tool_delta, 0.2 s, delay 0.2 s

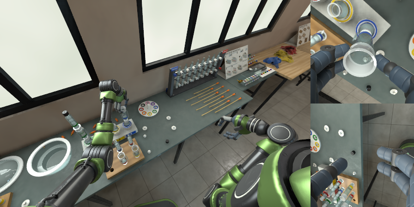R 358 582 352, -24 91 34, 52 41 -75, 41, tips 0 -29 145, 12 28 147, -12 28 147. L -219 661 558, -5 100 -8, 45 9 89, 31, tips 0 23 144, 12 -25 146, -12 -25 146. Base. Camera 1692, 0 74 67, 100 0 0

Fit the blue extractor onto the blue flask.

R500499501500500500501t500499500i500500500m500500500 L500501518501500500485t500467484i500530488m500527491 B500500500
